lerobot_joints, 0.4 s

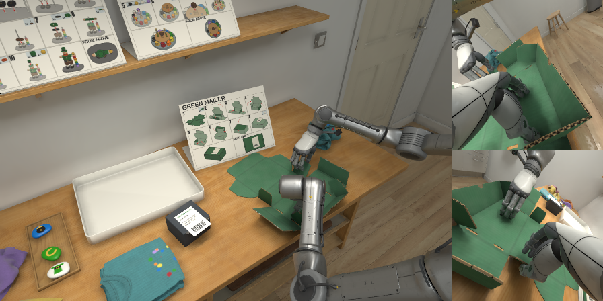R joints 50 22 -26 64 72 -84 -61, 724 -130 874, 0 0 -100, 2 100 0, 24, tips 15 30 134, 25 70 135, 6 70 135, -11 70 131. L joints 35 28 -43 101 59 -69 -26, 594 47 839, 3 0 -100, -19 98 0, 84, tips 11 -1 134, 25 -101 135, 6 -101 135, -11 -102 131. Torso joints 784. Base. Camera 174 795 1780, 59 -52 -62, -67 -74 -2
{"right_j1.pos": 50.3, "right_j2.pos": 21.7, "right_j3.pos": -25.5, "right_j4.pos": 63.8, "right_j5.pos": 72.3, "right_j6.pos": -83.8, "right_j7.pos": -61.1, "right_grip.pos": 23, "right_thumb_x.pos": 15.2, "right_thumb_y.pos": 30.1, "right_thumb_z.pos": 133.7, "right_index_x.pos": 24.7, "right_index_y.pos": 70.0, "right_index_z.pos": 135.2, "right_middle_x.pos": 6.4, "right_middle_y.pos": 70.0, "right_middle_z.pos": 135.3, "right_ring_x.pos": -11.3, "right_ring_y.pos": 70.4, "right_ring_z.pos": 131.2, "left_j1.pos": 34.6, "left_j2.pos": 28.0, "left_j3.pos": -42.6, "left_j4.pos": 100.7, "left_j5.pos": 59.0, "left_j6.pos": -69.0, "left_j7.pos": -25.6, "left_grip.pos": 81, "left_thumb_x.pos": 10.5, "left_thumb_y.pos": -1.1, "left_thumb_z.pos": 133.8, "left_index_x.pos": 24.9, "left_index_y.pos": -100.8, "left_index_z.pos": 135.3, "left_middle_x.pos": 6.1, "left_middle_y.pos": -101.1, "left_middle_z.pos": 135.1, "left_ring_x.pos": -11.5, "left_ring_y.pos": -102.0, "left_ring_z.pos": 131.5, "t1.pos": 784.2, "forward.pos": 0.0, "left.pos": 0.0, "turn_left.pos": 0.0}

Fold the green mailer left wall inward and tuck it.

{"right_j1.pos": 50.8, "right_j2.pos": 20.3, "right_j3.pos": -26.2, "right_j4.pos": 62.1, "right_j5.pos": 71.7, "right_j6.pos": -82.7, "right_j7.pos": -61.3, "right_grip.pos": 13, "right_thumb_x.pos": 15.3, "right_thumb_y.pos": 33.8, "right_thumb_z.pos": 133.7, "right_index_x.pos": 24.7, "right_index_y.pos": 63.8, "right_index_z.pos": 135.2, "right_middle_x.pos": 6.3, "right_middle_y.pos": 62.2, "right_middle_z.pos": 135.3, "right_ring_x.pos": -11.3, "right_ring_y.pos": 62.6, "right_ring_z.pos": 131.2, "left_j1.pos": 34.1, "left_j2.pos": 27.3, "left_j3.pos": -43.2, "left_j4.pos": 98.3, "left_j5.pos": 58.8, "left_j6.pos": -67.4, "left_j7.pos": -27.4, "left_grip.pos": 81, "left_thumb_x.pos": 10.2, "left_thumb_y.pos": -0.9, "left_thumb_z.pos": 133.7, "left_index_x.pos": 24.9, "left_index_y.pos": -100.9, "left_index_z.pos": 135.2, "left_middle_x.pos": 7.0, "left_middle_y.pos": -101.0, "left_middle_z.pos": 135.6, "left_ring_x.pos": -11.5, "left_ring_y.pos": -101.6, "left_ring_z.pos": 131.5, "t1.pos": 783.8, "forward.pos": 0.0, "left.pos": 0.1, "turn_left.pos": 0.0}
